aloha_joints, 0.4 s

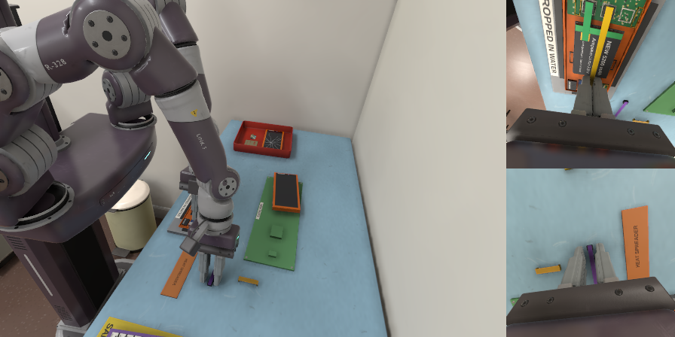R joints -11 25 32 103 -33 27 -44, 395 -179 19, -1 -26 -97, -100 7 -1, 20. L joints -30 12 44 105 48 19 -110, 321 -23 32, -3 -26 -96, 100 -8 -1, 6. Torso joints 653. Base. Camera 494 -506 540, -7 82 -57, 99 13 7
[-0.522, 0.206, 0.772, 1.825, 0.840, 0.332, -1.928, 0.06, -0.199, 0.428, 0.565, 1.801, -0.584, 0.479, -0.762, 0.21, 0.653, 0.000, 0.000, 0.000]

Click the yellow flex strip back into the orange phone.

[-0.522, 0.207, 0.769, 1.826, 0.838, 0.333, -1.925, 0.17, -0.198, 0.429, 0.565, 1.801, -0.583, 0.480, -0.764, 0.00, 0.653, 0.000, 0.000, 0.000]
